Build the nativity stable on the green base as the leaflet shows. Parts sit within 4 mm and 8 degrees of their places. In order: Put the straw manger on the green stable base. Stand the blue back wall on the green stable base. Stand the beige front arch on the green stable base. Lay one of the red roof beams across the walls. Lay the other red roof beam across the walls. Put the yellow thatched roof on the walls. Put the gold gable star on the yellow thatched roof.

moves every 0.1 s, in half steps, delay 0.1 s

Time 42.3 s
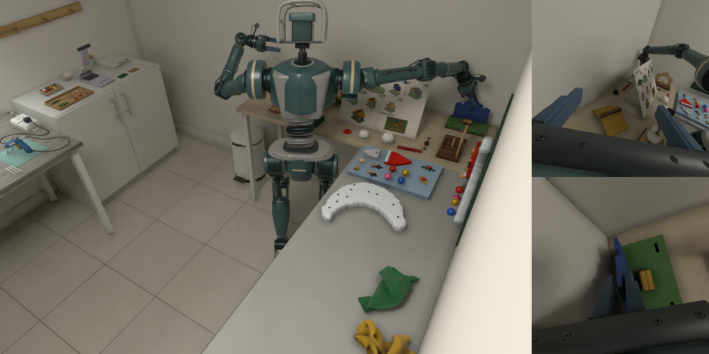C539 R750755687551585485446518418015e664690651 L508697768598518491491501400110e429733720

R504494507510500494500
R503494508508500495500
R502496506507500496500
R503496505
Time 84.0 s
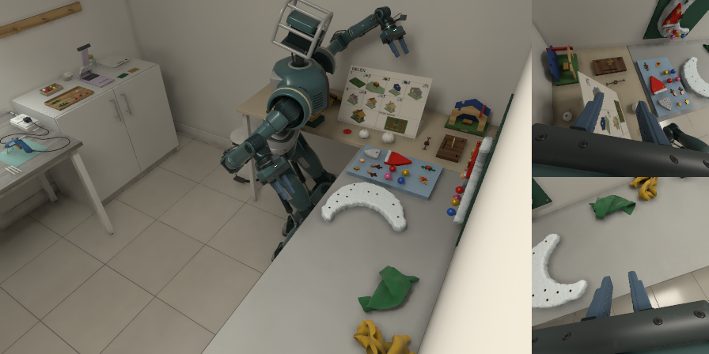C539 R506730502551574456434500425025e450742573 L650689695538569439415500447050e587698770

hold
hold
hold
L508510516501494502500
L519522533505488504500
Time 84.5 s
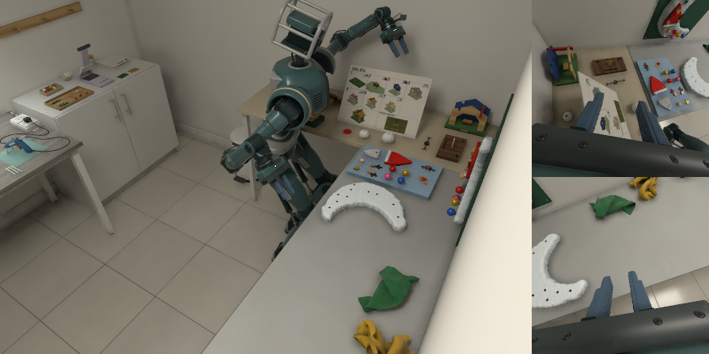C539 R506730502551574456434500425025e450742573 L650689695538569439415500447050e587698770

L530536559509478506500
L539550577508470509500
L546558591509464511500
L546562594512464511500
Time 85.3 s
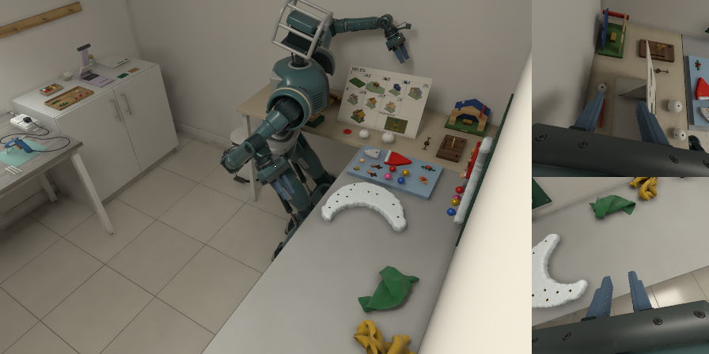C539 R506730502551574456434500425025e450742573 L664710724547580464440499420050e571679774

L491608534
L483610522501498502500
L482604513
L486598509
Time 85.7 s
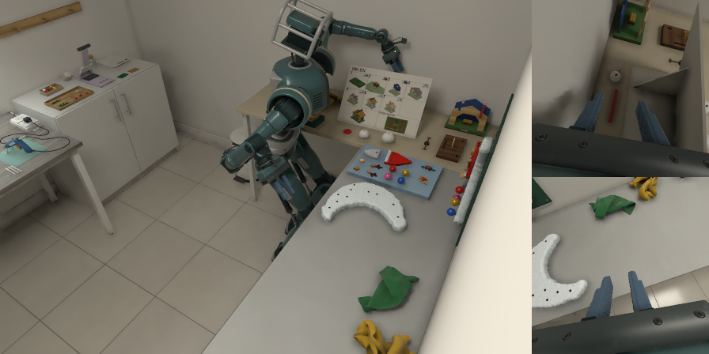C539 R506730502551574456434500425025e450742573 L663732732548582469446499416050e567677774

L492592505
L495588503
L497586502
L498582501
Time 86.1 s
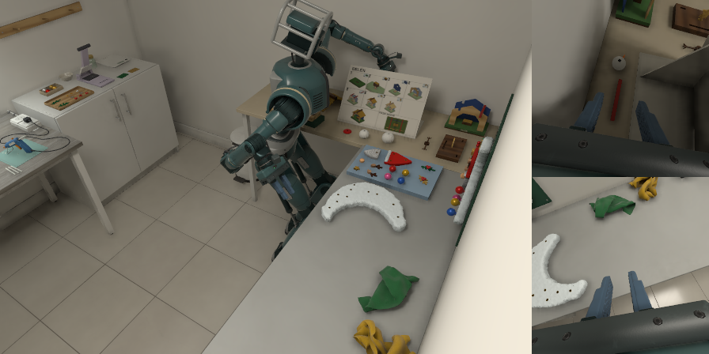C539 R506730502551574456434500425025e450742573 L661752733548582469446499416050e569679774

L500568500
L500548500
L500524500
L500508500502500499500
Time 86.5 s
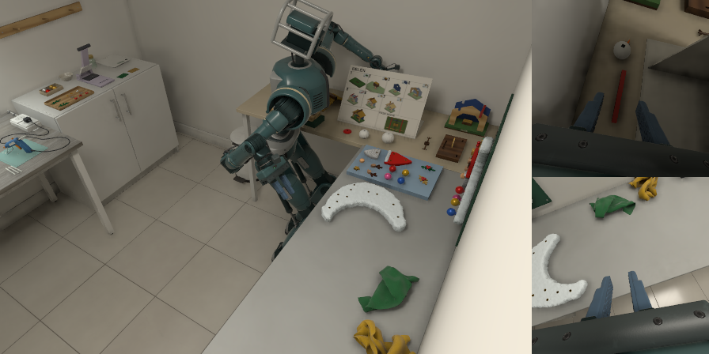C539 R506730502551574456434500425025e450742573 L661766733548582469446499416050e574684774

hold
hold
hold
L508510495500500500479
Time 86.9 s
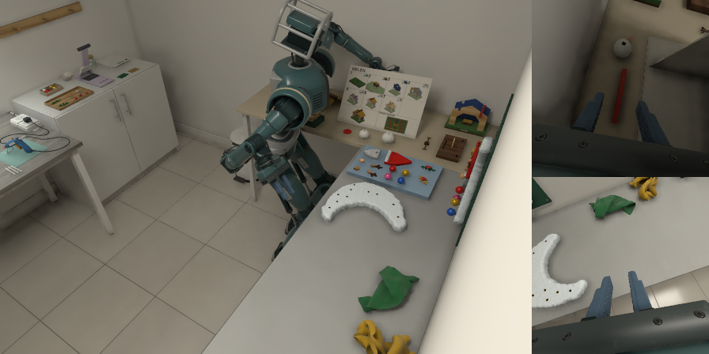C539 R506730502551574456434500425025e450742573 L661767733548582469446500416050e574684774

L516522488
L523538481
L526544481500500500489
L518548487
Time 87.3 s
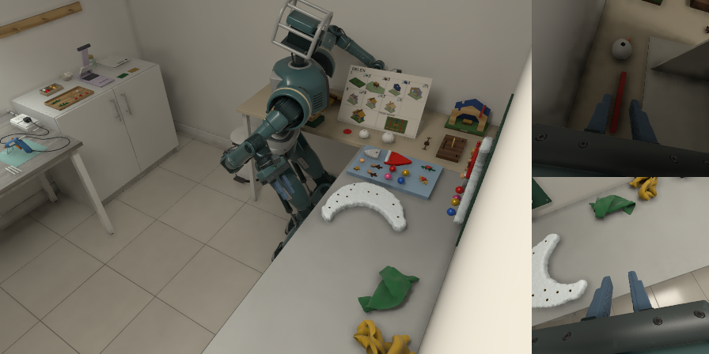C539 R506730502551574456434500425025e450742573 L665773730548582469446500416026e577689774

L508544495
L502540499
L500532500500498500474
L498520501
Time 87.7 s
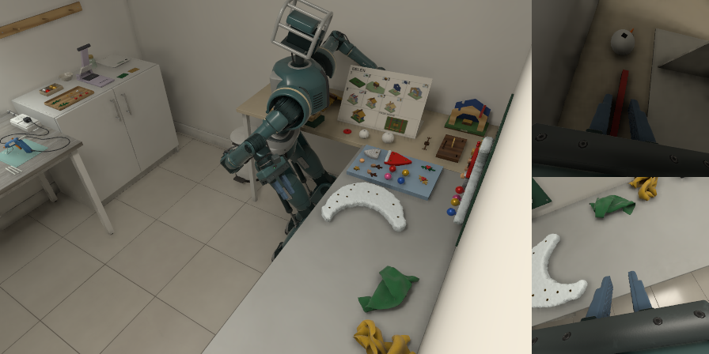C539 R506730502551574456434500425025e450742573 L667782729548582469446500416021e582696772

L498506501500500500500
hold
L500498500
L502484499
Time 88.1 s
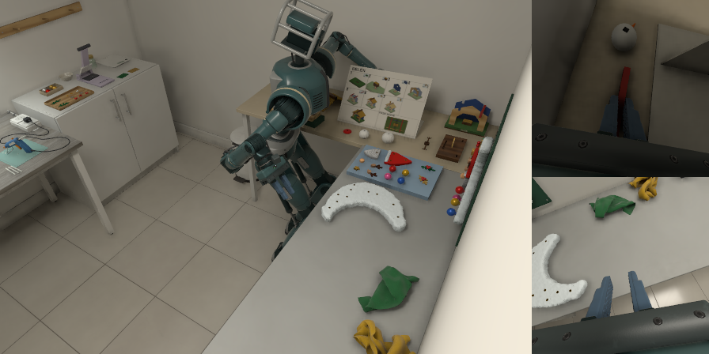C539 R506730502551574456434500425025e450742573 L666783729548582469446500416009e582697772

L502464499
L500448500
L500438500
L502420499
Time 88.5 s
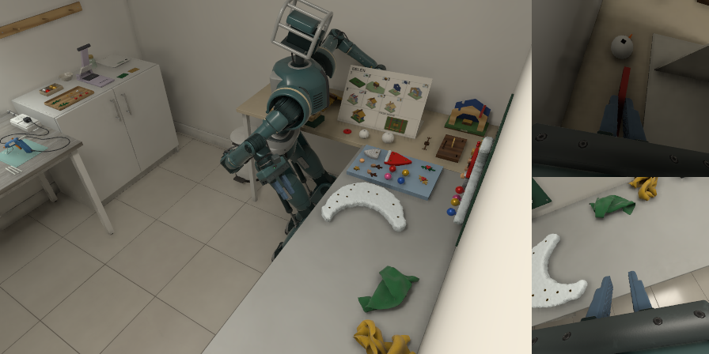C539 R506730502551574456434500425025e450742573 L666775729548582469447500415009e581694773

L502402499
L500394500
L501390497
L502388499e474480504
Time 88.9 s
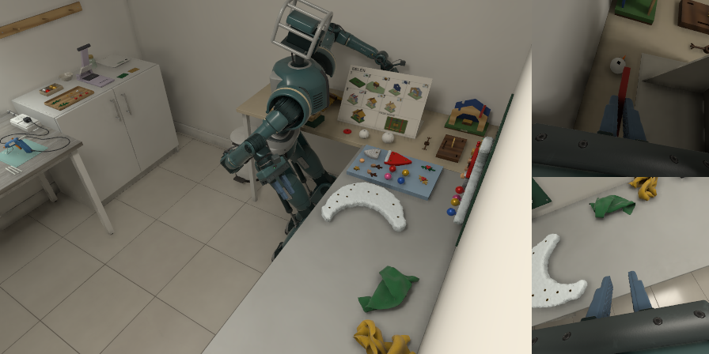C539 R506730502551574456434500425025e450742573 L666755729548582470447500415009e575685774

L500390500
L500388500500494500500
L496390498498486501500
L494390499500474500500
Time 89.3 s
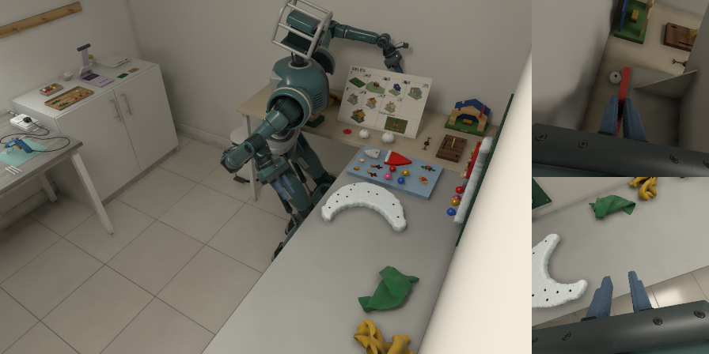C539 R506730502551574456434500425025e450741573 L666732729549582471449500414009e571681775

L490390499500462500500
L488396500500454500500
L487404501500450500500
L488428500500458500500
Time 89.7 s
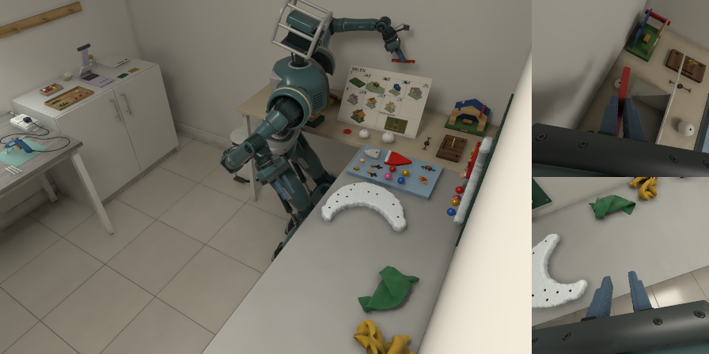C539 R506730502551574456434500425025e450741573 L664709729555582486475500403009e569678774

L490452499499472498500e516500495
L496476500499486498500e508500497
hold
hold
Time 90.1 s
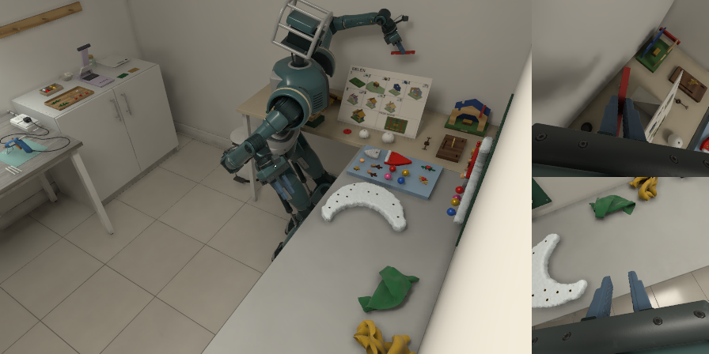C539 R506730502551574456434500425025e450742573 L662700729557582496492500400009e572677773

hold
L500500500500500500500
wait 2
B502498493
B506495481
B511492466
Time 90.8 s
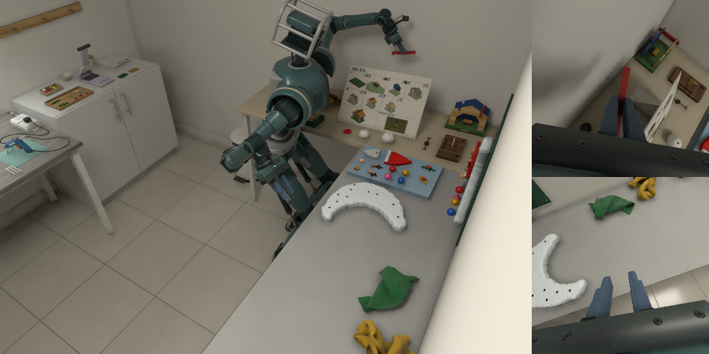C539 R505730502550574455433500425025e449741573 L663700727557582495491500400009e572676773

B515488454
B519485442
B521483434
B523481426
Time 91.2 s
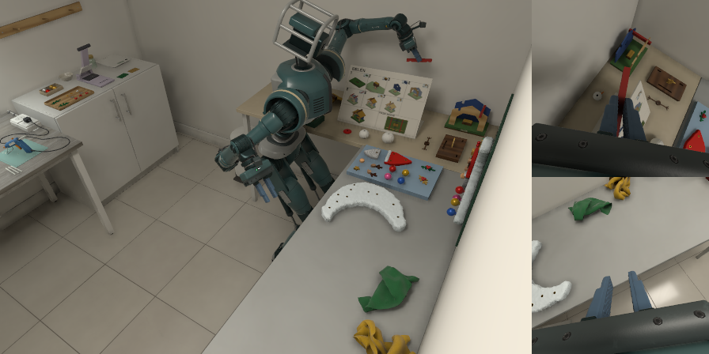C539 R488730498543574449424500435025e444741576 L677700699556582487477500403009e590676759

B524479422
B525479421
B524480424
B523481428
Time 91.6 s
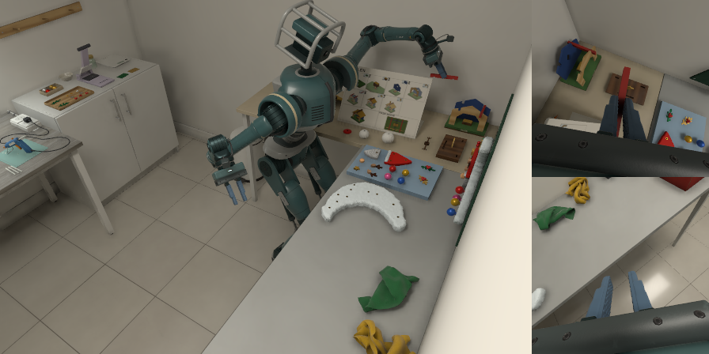C539 R460730497531574440411500454025e434741582 L689700650552582475456500410009e618676728

B520483435
B518485443
B514489455
B510492467
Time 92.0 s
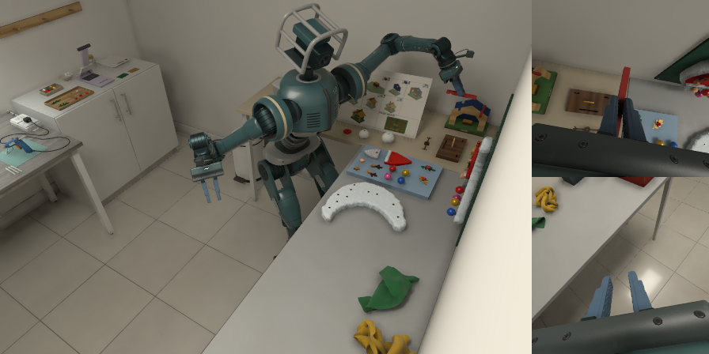C539 R437730501520574436404500471025e428741590 L690700610546582466441500420009e636676698

B506496482
hold
hold
hold
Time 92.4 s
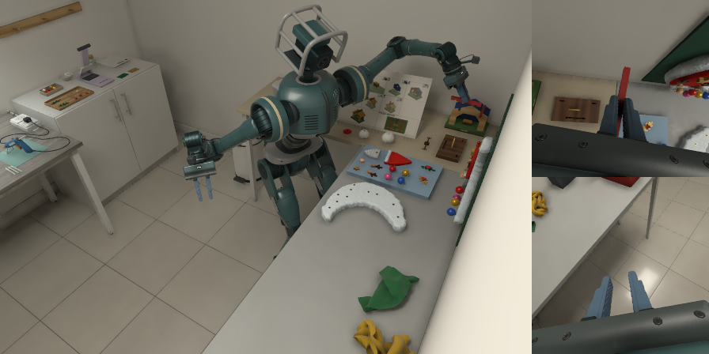C539 R432730502516574435403500476025e426741592 L690700599544582464437500423009e640676687

hold
hold
L511508514500490500500
L526518533500478500500
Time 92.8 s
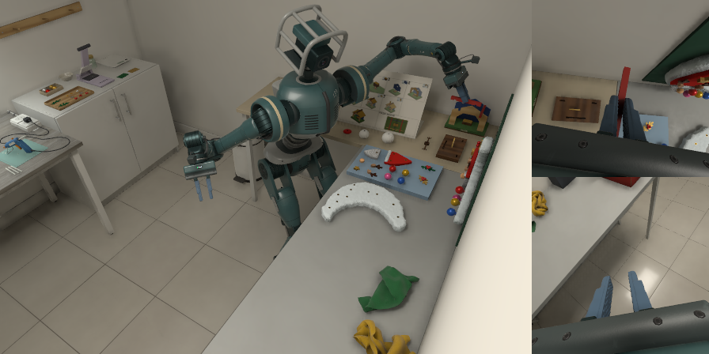C539 R432730502516574435403500476025e426741592 L690701600545582464437500422009e640676687

L543530556500464500500
L554538574502452499500
L563544588502444499500
L563548592502440499500
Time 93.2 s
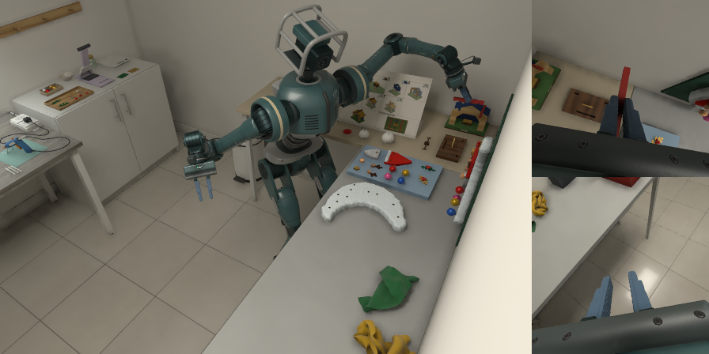C539 R432730502516574435403500476025e426741592 L700707612553582478461500408009e637673690

L563548595502440499500
L560546595502442499500
L556546599501442497500
L551546598502444499500
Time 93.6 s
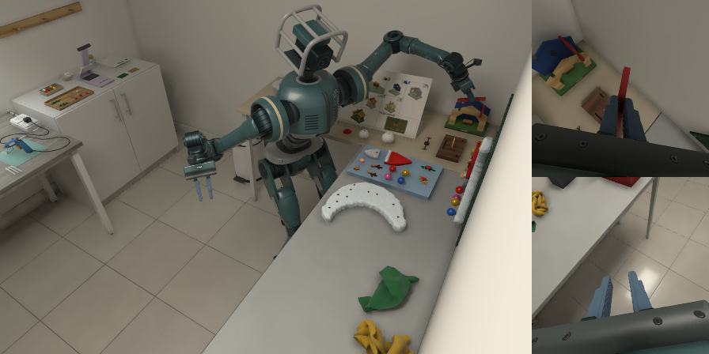C539 R432730502517574435403500476025e426741592 L713717632557582502503501400009e635671690

L547542600500446500500
L544544603500446500500
L539540606502448499500
L534540606502448499500
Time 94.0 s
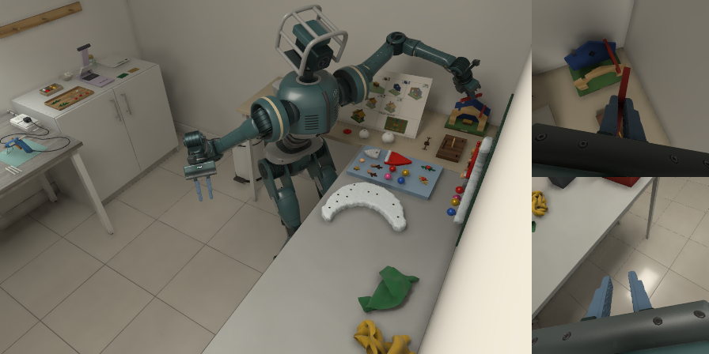C539 R432730502517574435403500476025e426741592 L723727653552582524542501409009e638672688

L531538608502450499500
L529538609502450499500
L528536603502454499500
L526538593502458499500
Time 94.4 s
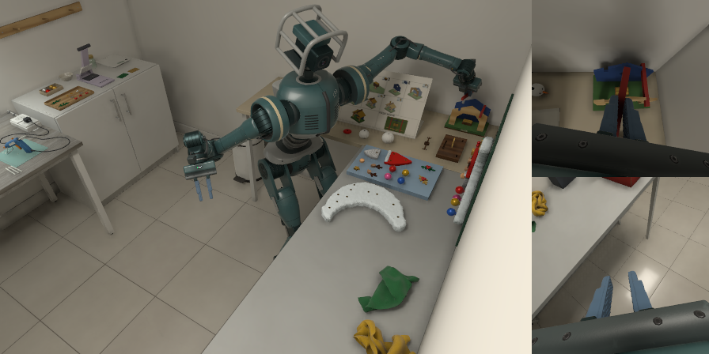C539 R432730502517574435403500476025e426741592 L730735675540582542571501430009e641676686

L517544565500470500500
L510552534500484500500
L503550512502494499500
L502542503
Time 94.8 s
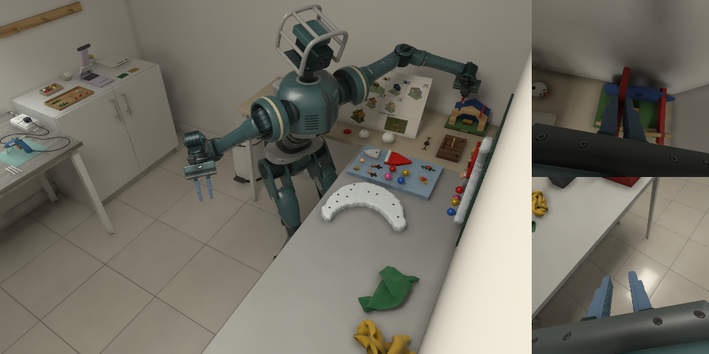C539 R432730502517574435403500476025e426741592 L733744687532581549583501444009e645684683

L500524500
L499508498
hold
hold
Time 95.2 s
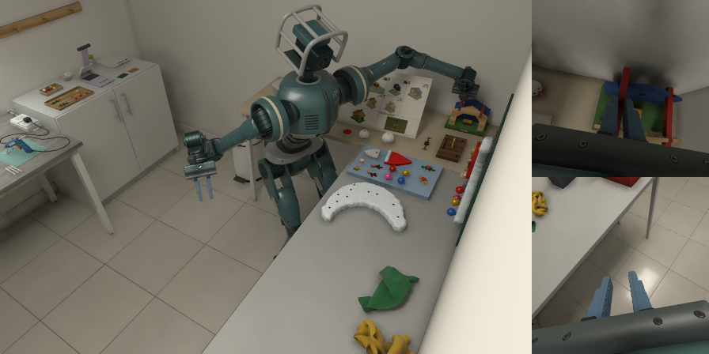C539 R432730502516574435403500476025e426741592 L733749687532581549583501444009e646686683

hold
L498516501496498500500
L496532505493498500500
L496532505496498500500
L498520501
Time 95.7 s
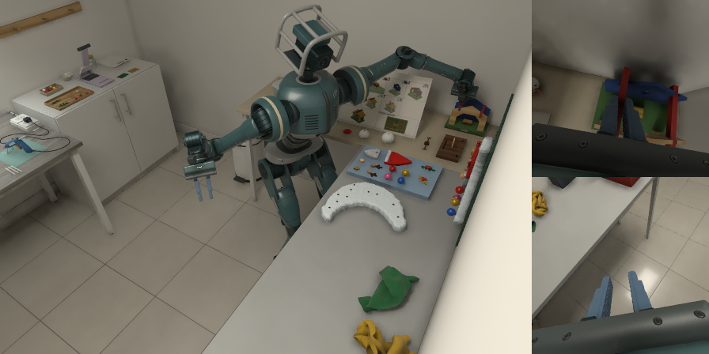C539 R432730502516574435403500476025e426741592 L733753687531583547584500445009e646687683

L502510499
L502508499
L503504498
L503502498
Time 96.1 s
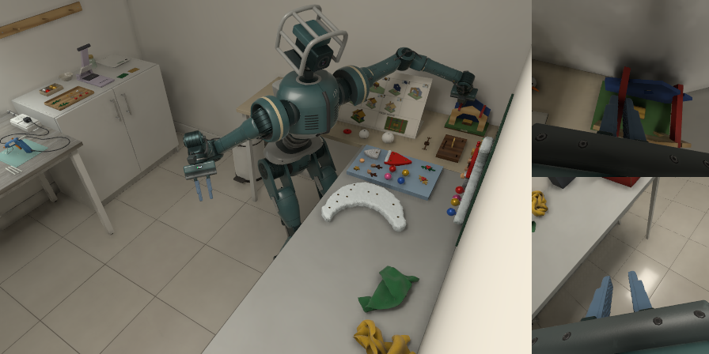C539 R432730502516574435403500476025e426741592 L733755687531583547584500446009e647688682

L503504498
L502508499
L500512500
L498512501
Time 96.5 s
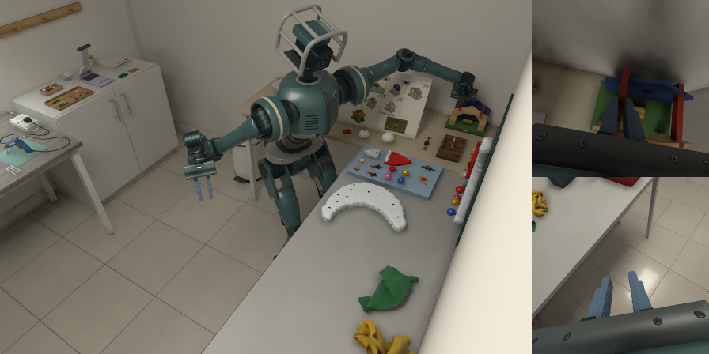C539 R432730502516574435403500476025e426741592 L733756687531583547584500446009e647689682

L498508501
hold
hold
L500502500
L500504500501500502500
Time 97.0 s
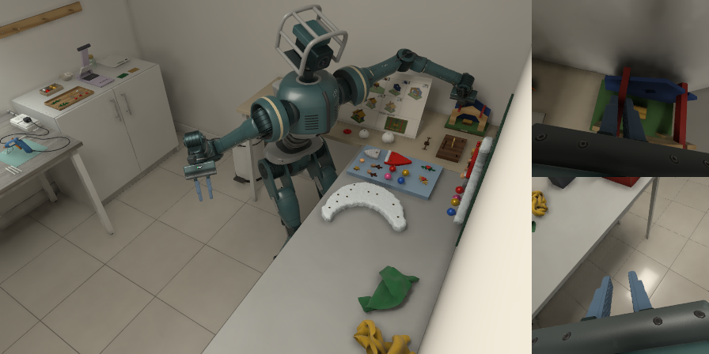C539 R432730502516574435403500476025e426741592 L733758687531583547584500446009e647690682

L500506500
L500506500
L501506502
L500506500
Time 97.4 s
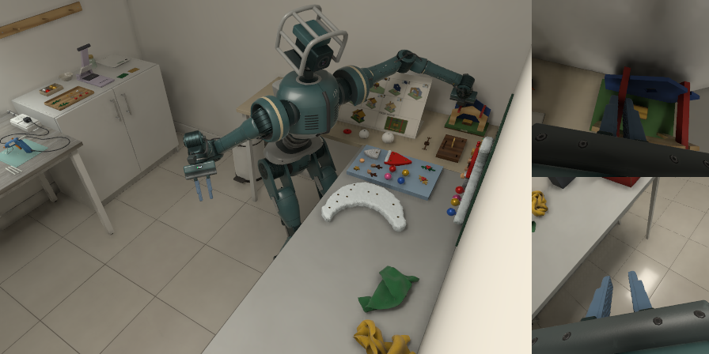C539 R432730502516574435403500476025e426741592 L733759687530583548584501446009e648691681

L500504500
hold
hold
L500502500500500500516
hold
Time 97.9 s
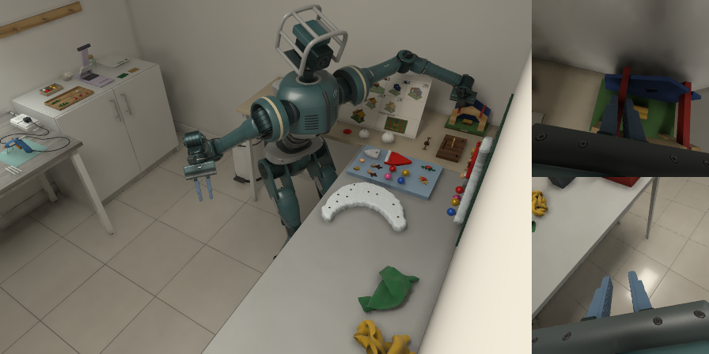C539 R432730502516574435403500476025e426741592 L733759687530583548584501446009e648691681

hold
hold
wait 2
L500482500
L500466500
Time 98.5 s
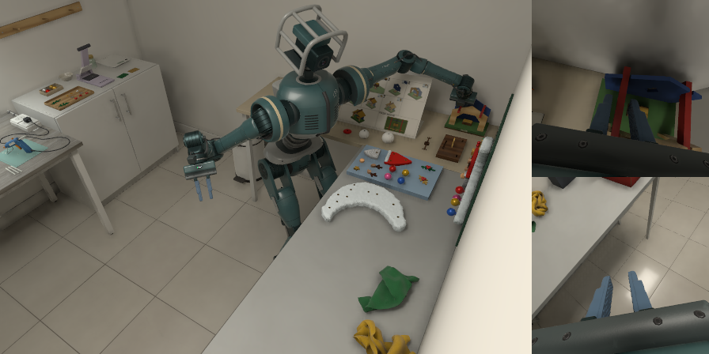C539 R432730502516574435403500476025e426741592 L733760687530583548584501446025e648691681

L500452500
L499450498500502500525
L496446490498510501500
L490444480498520501500
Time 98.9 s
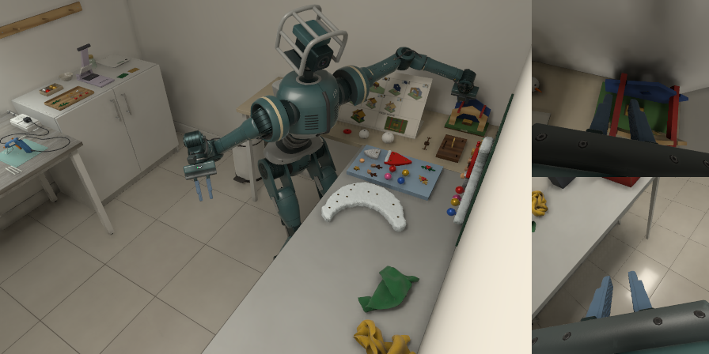C539 R432730502516574435403500476025e426741592 L733751687531583547584501445027e646687683

L480436465500536500500e462434526
L470430448501552502500e449426532
L462426441499560503500e440430536
L461422439499564503500
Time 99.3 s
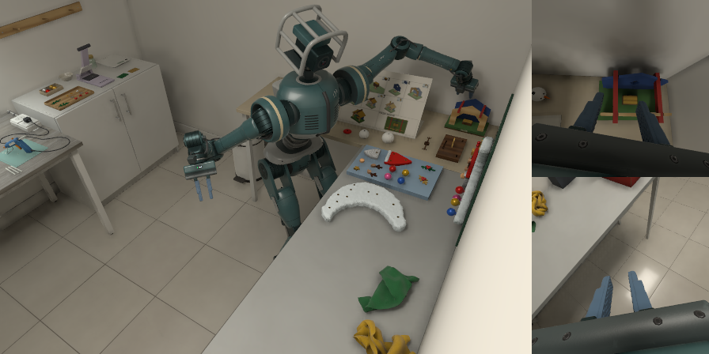C539 R432730502516574435403500476025e426741592 L729738680541583539568501427050e639674687

L463424438499566503500
L464424435499566503500
L461424435497566502500
L461422435497566502500
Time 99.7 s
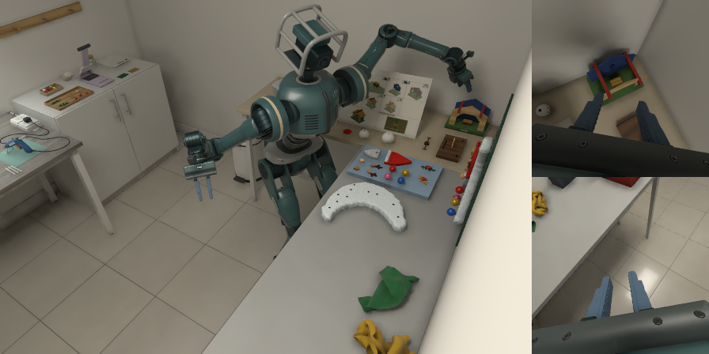C539 R432730502516574435403500476025e426741592 L721722668553583517528502404050e627664694

L460426438499562503500
L462430441499558503500
L468446454498544501500
L479462471498530501500
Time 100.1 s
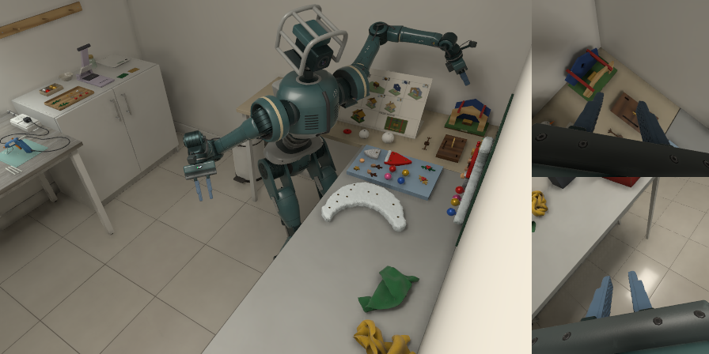C539 R432730502516574435403500476025e426741592 L712706655553584491483501401050e619664699

L490482485500516500500
L498494494500506500500
hold
L500500500
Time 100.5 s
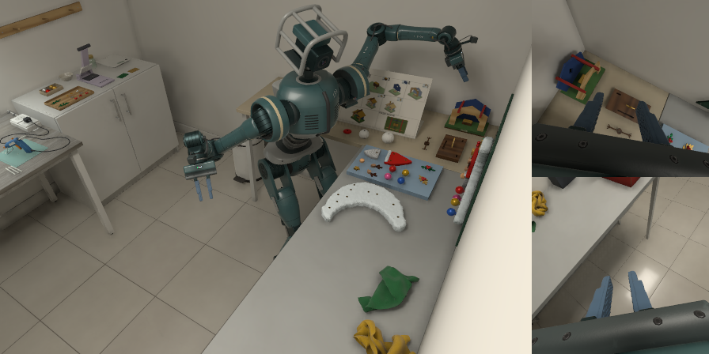C539 R432730502516574435403500476025e426741592 L709701651552584483469500405050e618665701

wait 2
B498500501
B492498505
B482496510
B472494515
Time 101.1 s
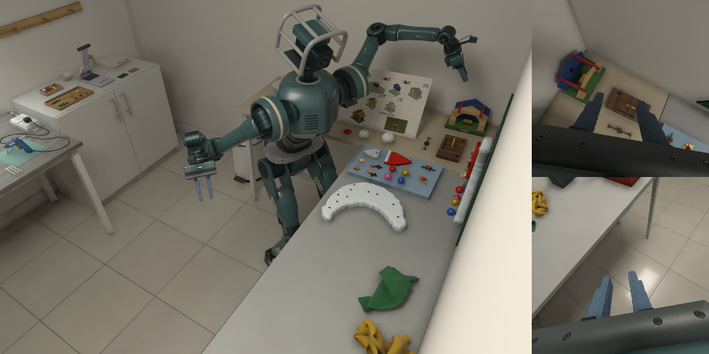C539 R432730502517574435403500475025e425741593 L709701652551584484470500405050e617665702

B463492519
B455490524
B448488528
B442487532
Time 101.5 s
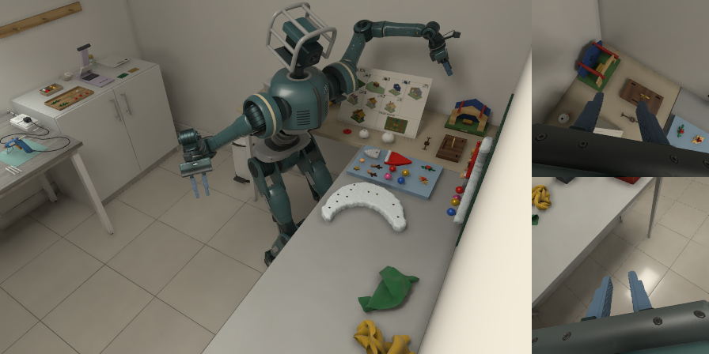C539 R428730508520574436405500470025e416741597 L696701671552584487475500403050e602665716

B438485534
B433484536
B431484537
B430484538
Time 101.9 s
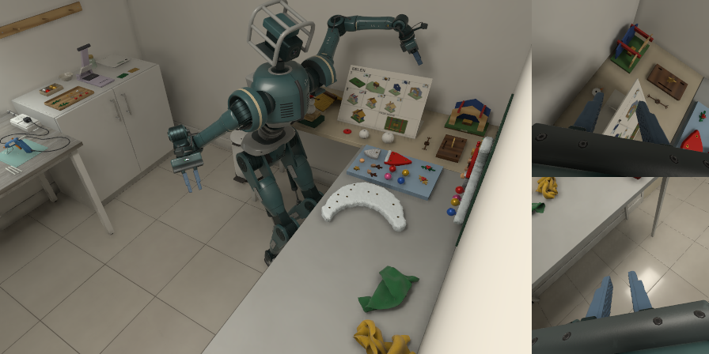C539 R419730516526574438408500461025e399741604 L670701705553584492484500401050e573665741

B430483538
B431483538
B434484536
B438485534
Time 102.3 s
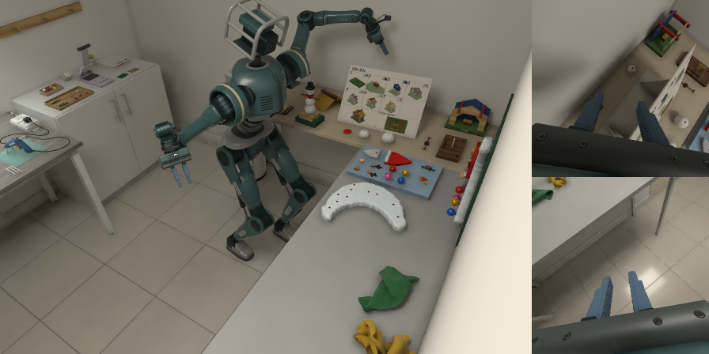C539 R409730525533574441413500451025e379741610 L637701740554584497495500400050e537665765

B443487531
B450488528
B457490523
B465492519
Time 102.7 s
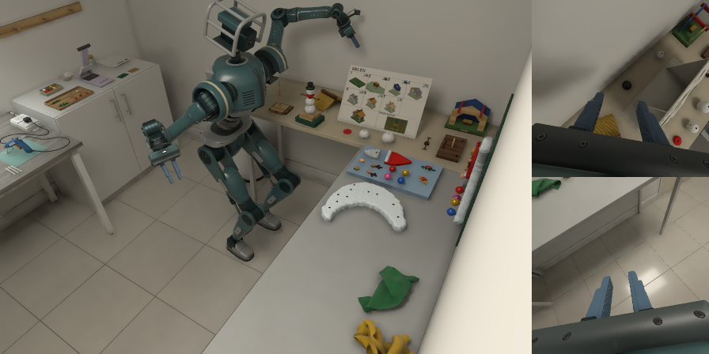C539 R399730531538574445418500443025e362741613 L607701767554584502504500400050e505665782

B473495514
B483497509
B493499504
hold
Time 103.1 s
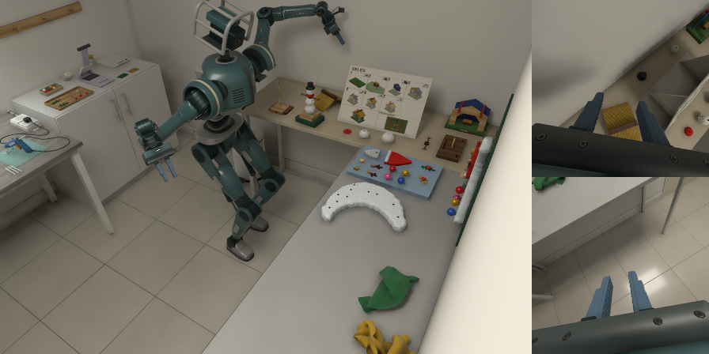C539 R394730534541574446420500440025e354741614 L591701779554584505509500400050e489665789

hold
hold
hold
hold
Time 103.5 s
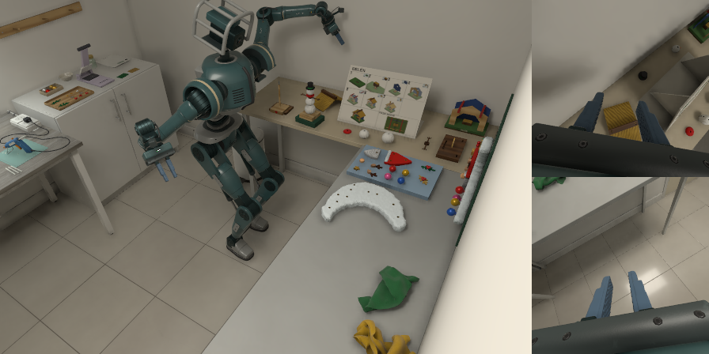C539 R395730534541574447420500439025e354741614 L591701779554584505509500400050e488665789

hold
L494512490500508500500
L483528477500520500500
L473548461500534500500
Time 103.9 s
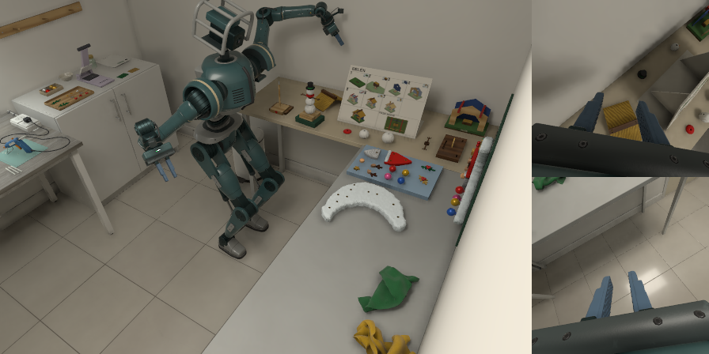C539 R395730534541574447420500439025e354741614 L590703777554584503505500400050e488665789

L465564449500544500500
L460580445500552500500
L458588453500556500500
L464596469498556501500
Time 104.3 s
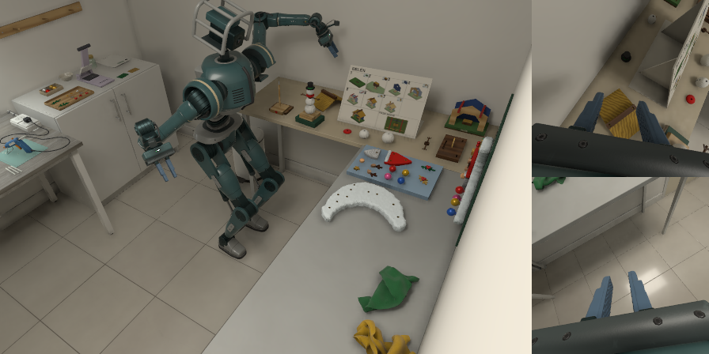C539 R395730534541574447420500439025e354741614 L583717767553584486473501404050e482671792

L469602482499556503500
L474606493501554502500
L475606502501552502500
L475600506500550500500
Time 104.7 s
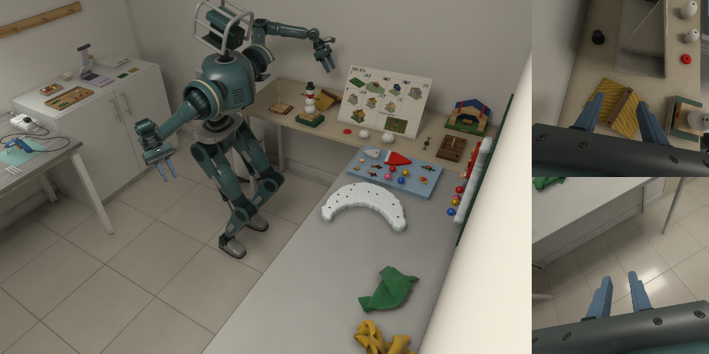C539 R395730534541574447420500439025e354741614 L577738764543584467438500421050e479681795

L478592507500546500500e516548506
L484570505500536500500
L488548503501524502500
L494524502501512502500
